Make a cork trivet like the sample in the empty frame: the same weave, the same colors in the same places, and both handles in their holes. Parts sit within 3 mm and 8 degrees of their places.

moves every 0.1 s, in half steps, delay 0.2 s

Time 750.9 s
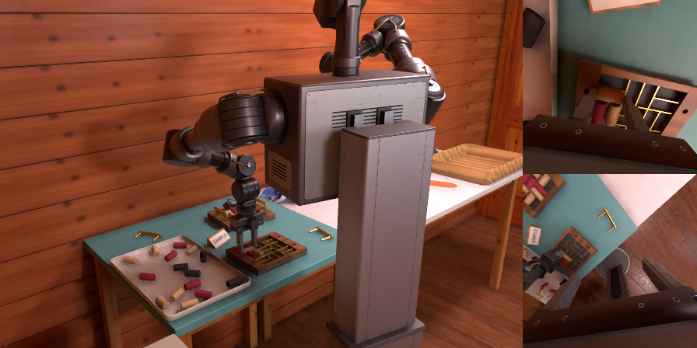C519 R556607616499600500598501518110e606510641 L486685600500600500576500565048e441587572

L500498500
L497484500
L492472496
L473472489500502500500
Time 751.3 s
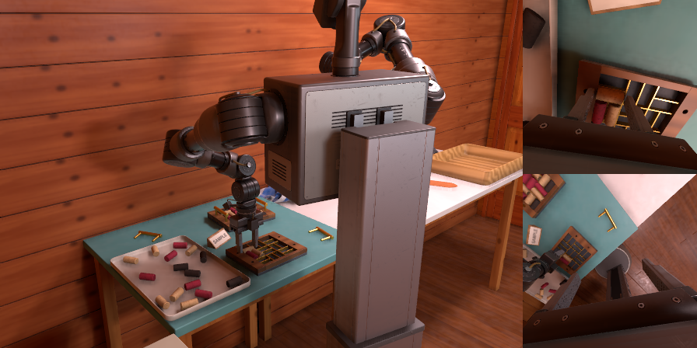C519 R556606616499600500598501518110e606510641 L486684600500600500576500565055e441586572

L450482476500506500500
L420490462500516500500
L400492453500528500500e419470442
L385496447500536500500e415466430
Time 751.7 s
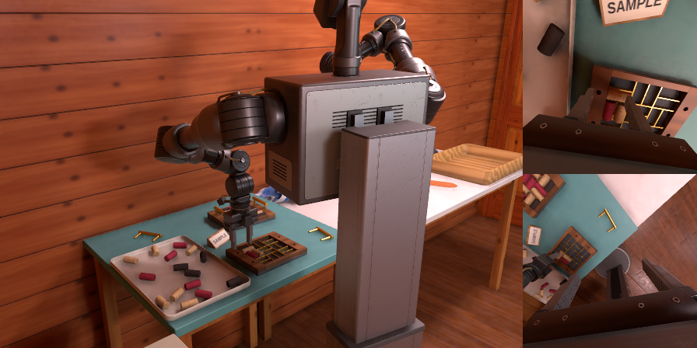C519 R556606617499600500598501518110e606510641 L477680596500600500579500561055e432582567

L376498443500540500500e416468419
L375498442500542500500e419470411
L382498444500540500500e429472410
L391500449500532500500e443472420
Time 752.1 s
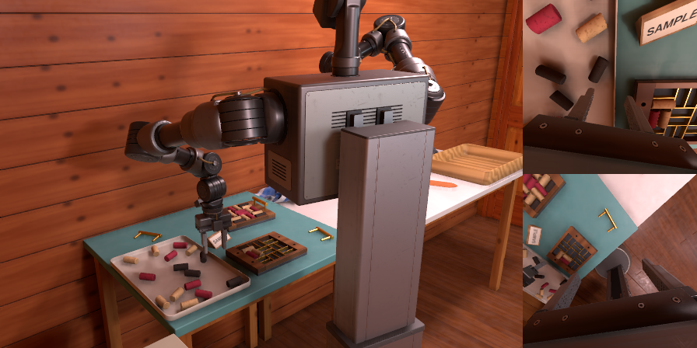C519 R556606616499600500598501518110e606510641 L454679586500600500592500538055e415576552

L409500458500520500500
L435504471500510500500
L459508482500504500500
L481510492
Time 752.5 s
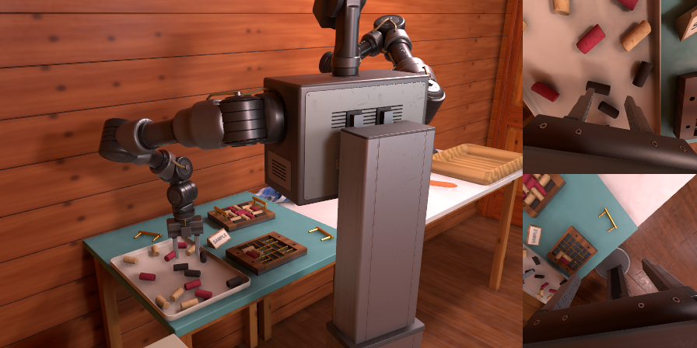C519 R556606616499600500598501518110e606510641 L435679577500600500597500523055e406572538

L492508496
L500504500
hold
hold
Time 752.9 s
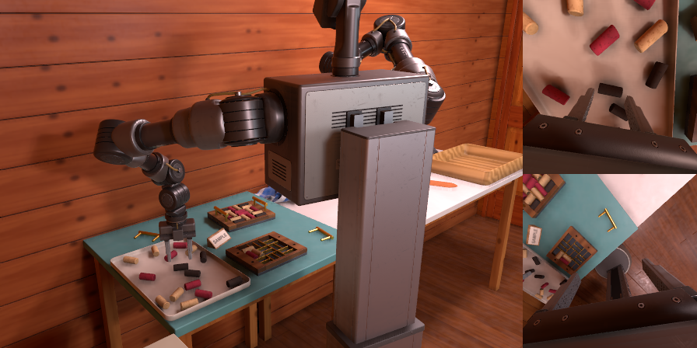C519 R556606616499600500598501518110e606510641 L432681576500600500597500523055e406573537

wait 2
L501512502
L501524502
L502530499
L500522500500500500460
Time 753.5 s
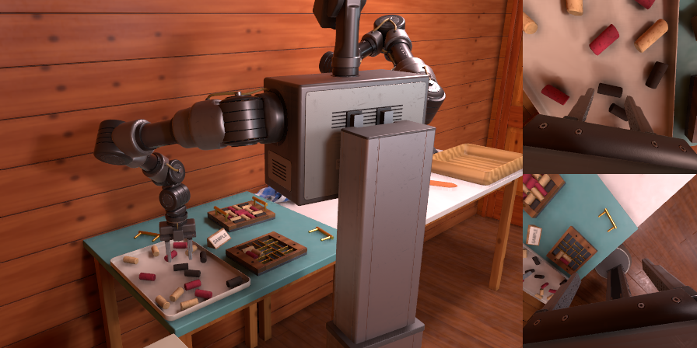C519 R556606616499600500598501518110e606510641 L433682576500600500597500523055e406574537

L500512500500500500460
L500504500500500500460
L500500500500500500460
L500496500500500500490
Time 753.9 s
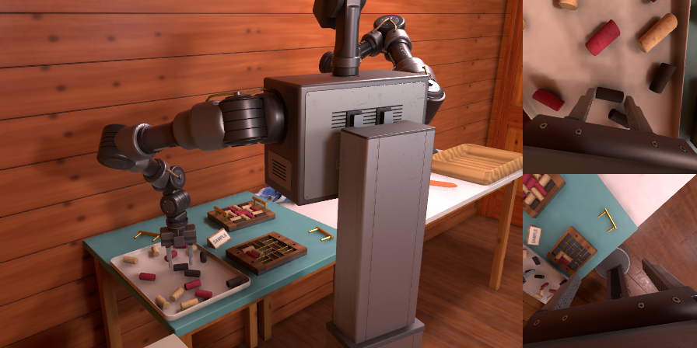C519 R556606616499600500598501518110e606510641 L433686576500600500597500523048e407576538

L501478502500500500490
L507456505500498500490
L524440514500494500500
L547442526500488500500
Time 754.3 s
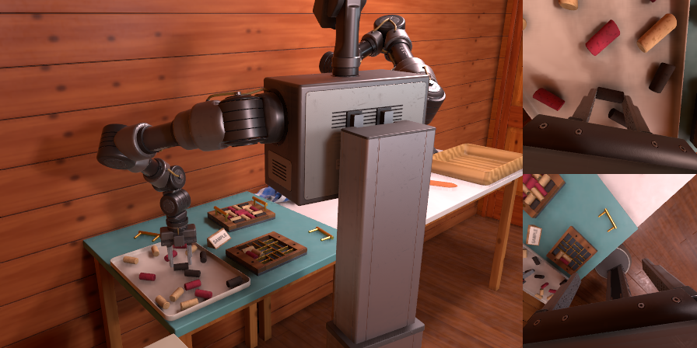C519 R556606616499600500598501518110e606510641 L433684577500600500597500523047e406574537

L578454545500478500500
L601470560498470501500e548496587
L614486570498464501500
L619494573500462500500
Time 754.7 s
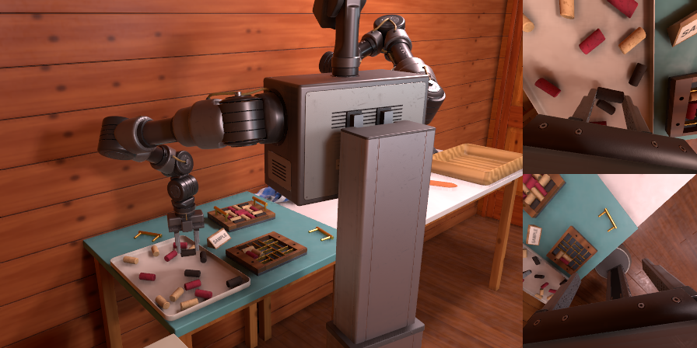C519 R556606616500600500598500518110e606510641 L444673582500600501594499533047e411571547

L621500572500462500500
L617504567500466500500
L603508560500472500500
L585512550500482500500
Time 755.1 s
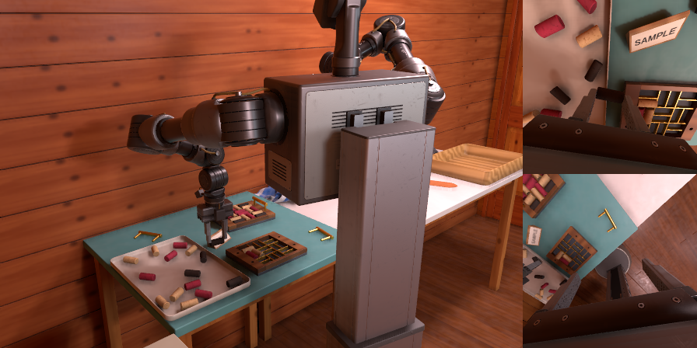C519 R556607617500600500598501518110e606510640 L467672597500600500583500555047e427575566

L559518534502490499500
L535524521
L514520507
L504514502
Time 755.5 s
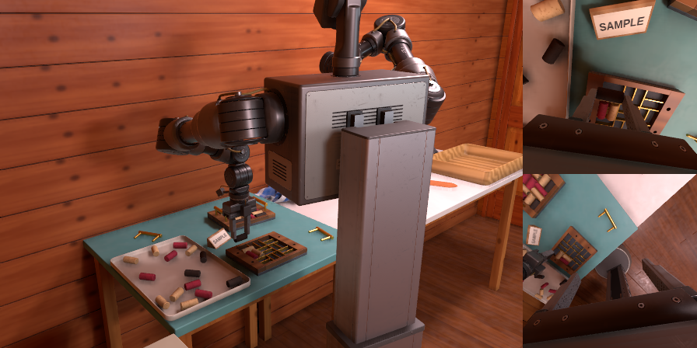C519 R556607617499600500598501518110e606510640 L482675606500600500576500565047e439580574

hold
hold
hold
hold
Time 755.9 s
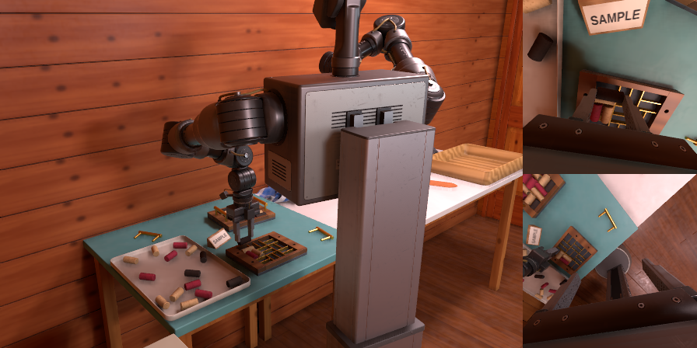C519 R556606616499600500598501518110e606510640 L483678606500600500576499565047e440581574

hold
hold
L496508498
L495518497
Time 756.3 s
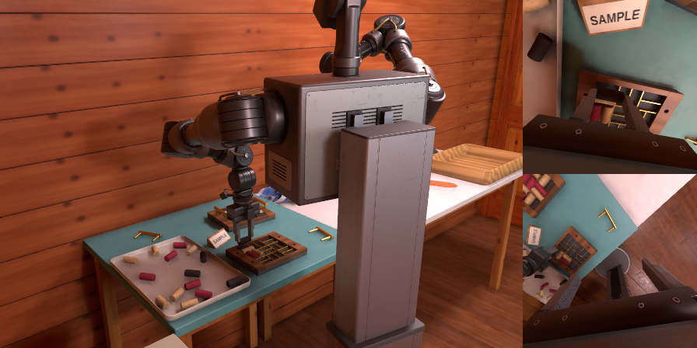C519 R556606616499600500598501518110e606510641 L483678606500600500576499565047e440581574

L493524495498500501500
L493524495
L497524497e506508501
L499524498
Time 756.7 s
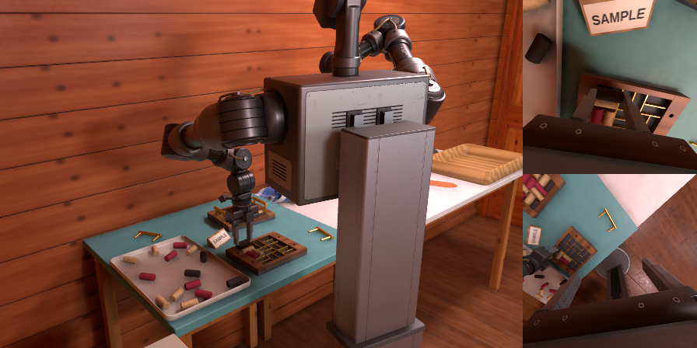C519 R556606616499600500598501518110e606510641 L482682605500600500576500565047e440583573

L500518500
L498518501
hold
hold
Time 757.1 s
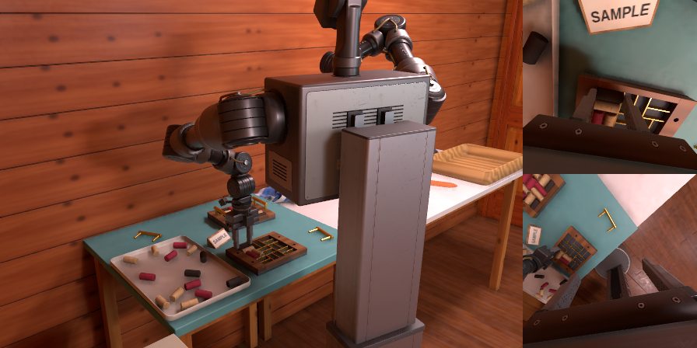C519 R556606616499600500598501518110e606510641 L482684605500600500576500565047e441584573

hold
hold
hold
L499506498
L499502498500500500510
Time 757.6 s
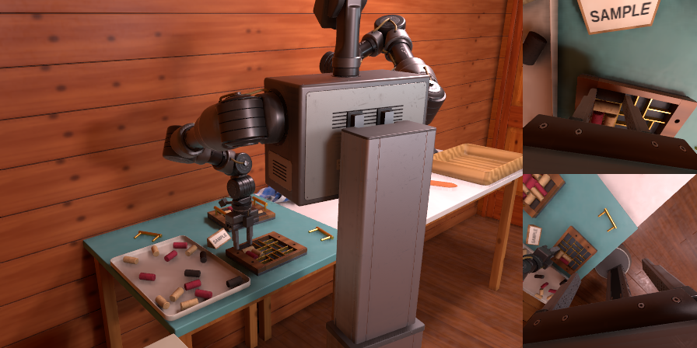C519 R556606616499600500598501518110e606510641 L482684605500600500576500565047e441584573

L499500498500500500508
hold
L500498500
L500496500
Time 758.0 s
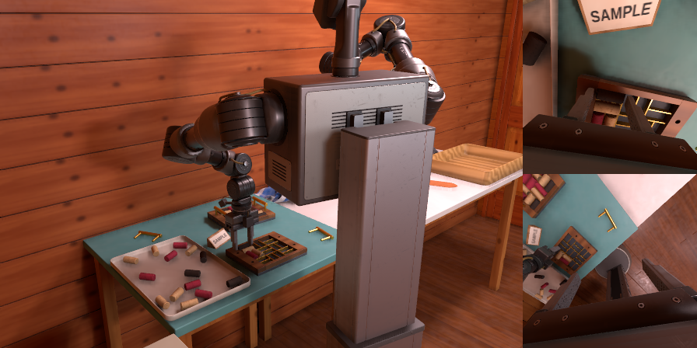C519 R556607617499600500598501518110e606510640 L482685605500600500576500565055e441584573

L499486498
L496474493
L487474477
L474482459500502500500
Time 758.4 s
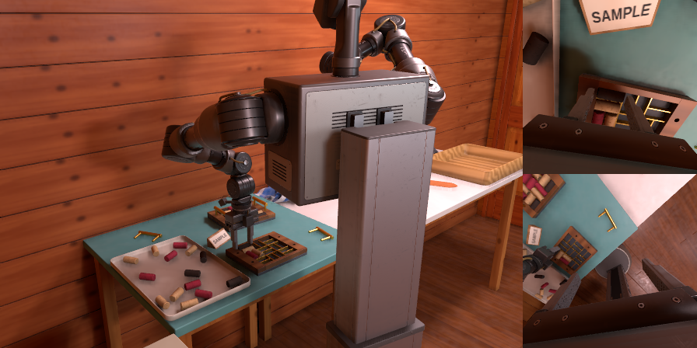C519 R556606616499600500598501518110e606510640 L482682605500600500576500565055e440583573

L460492435500504500500
L447494416500506500500
L436498400500508500500
L433498392499510498500
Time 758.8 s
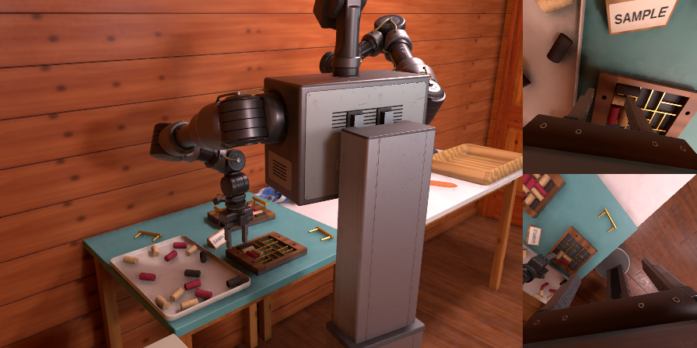C519 R556606616499600500598501518110e606510640 L475679594500600500578500563055e429581565

L429500388499510498500e420488408
L432500388500510500500
L430498389500510500500
L435498395500508500500
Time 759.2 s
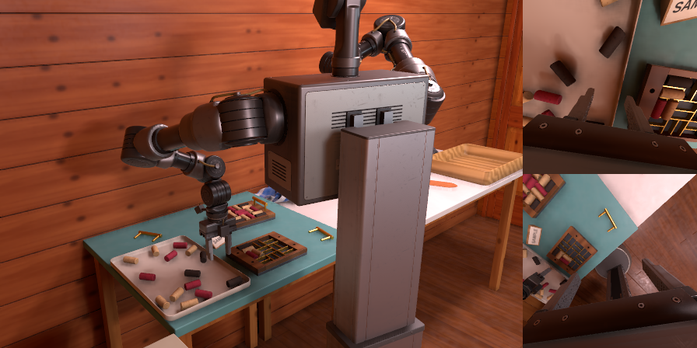C519 R556606616499600500598501518110e606510640 L461679572500600500582500557055e414579548

L443500407498506501500
L452502423498504501500
L467504447
L481508467
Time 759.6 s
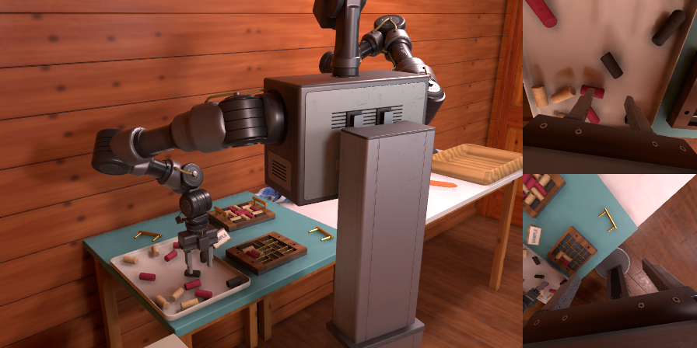C519 R556606616499600500598501518110e606510640 L449679554499600500584500554055e404577528

L490510485
L496508495
hold
L500502500
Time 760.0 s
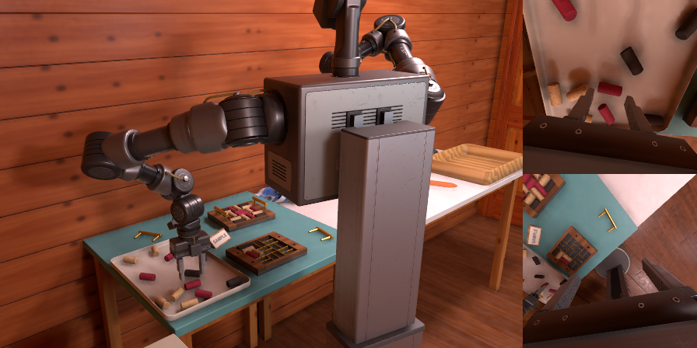C519 R556606616499600500598501518110e606510640 L446681549500600500585500553055e402578522

hold
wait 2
L498512501
L497524503
L498528501
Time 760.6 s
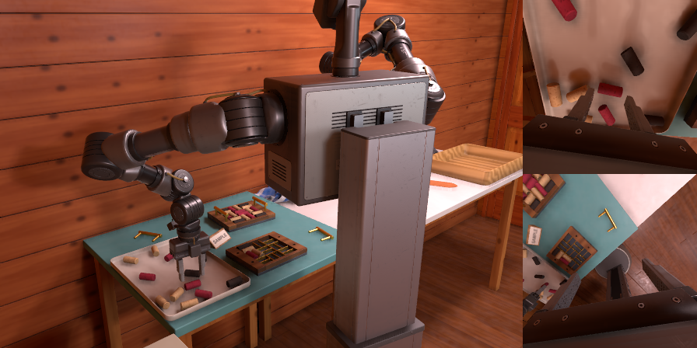C519 R556606616499600500598501518110e606510640 L446682549499600500585500553055e402578522

L501522502502500499460
L501512502502500499460
L500504500500500500460
L500502500500500500490
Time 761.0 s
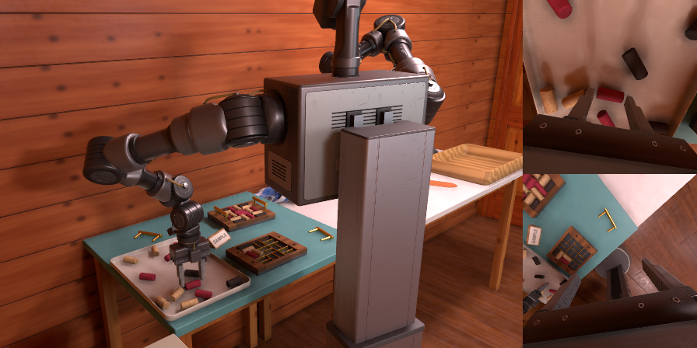C519 R556606616499600500598501518110e606510640 L446686550500600500585500553048e403581522

L500498500500500500490e499494506
L501480502500500500490
L505458503
L517444515500504500500
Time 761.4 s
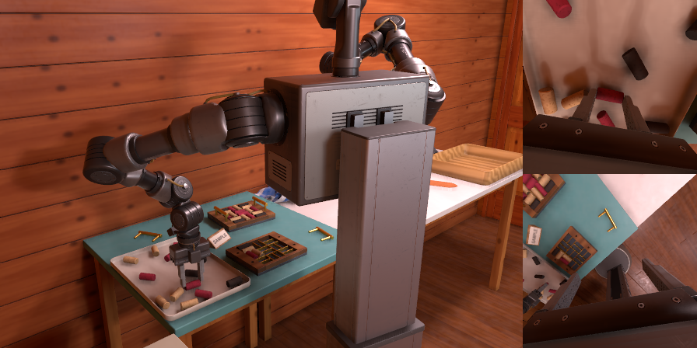C519 R556606616499600500598501518110e606510640 L446686550500600500585500553047e403581522

L533444527500512500500
L553454549500526500500
L573466567498542501500
L588482583498556501500e561498631
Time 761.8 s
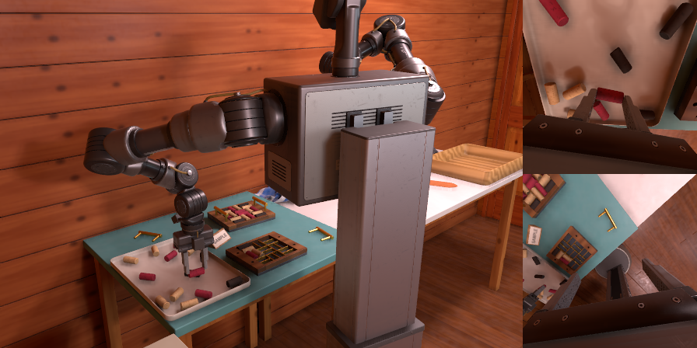C519 R556606616500600500598500518110e606510640 L452674555500600501589500546047e404575530

L596492589500566500500e579500634
L599498590500570500500
L601500588500572500500
L601498588500572500500
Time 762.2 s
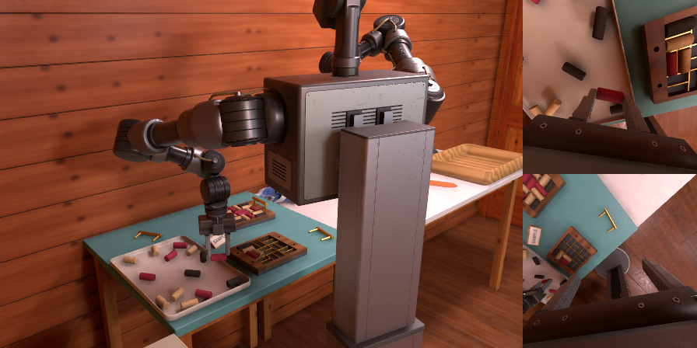C519 R556607617500600500598500518110e606510640 L467672570500600500599500512047e414575550

L599500590500572500500
L599500590502570499500
L600500591502570499500e608488575
L599500590502564499500
